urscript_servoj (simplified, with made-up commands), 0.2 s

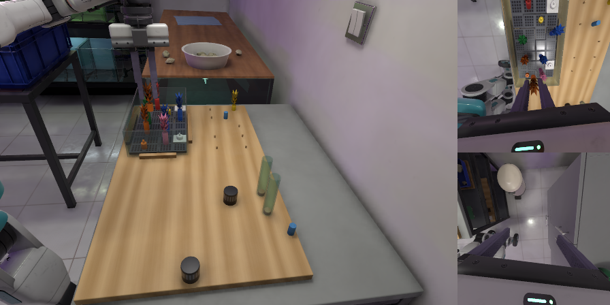R joints -32 126 31 88 121 -85 16, 460 -420 233, 0 0 -100, 0 -100 0, 128. L joints 102 101 -83 122 -77 102 -49, 297 433 183, 5 -12 -99, 95 32 1, 22. Torso joints 351. Base. Camera 542 -206 486, -3 81 -59, 100 8 6
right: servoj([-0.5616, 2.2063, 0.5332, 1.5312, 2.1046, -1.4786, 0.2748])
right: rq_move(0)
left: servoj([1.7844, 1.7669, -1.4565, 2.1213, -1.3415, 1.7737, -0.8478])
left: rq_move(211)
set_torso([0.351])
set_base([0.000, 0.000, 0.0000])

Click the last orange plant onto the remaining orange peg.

left: servoj([1.7382, 1.7881, -1.4997, 2.2259, -1.3447, 1.6941, -0.8711])
left: rq_move(255)
set_base([0.000, 0.000, -0.0002])
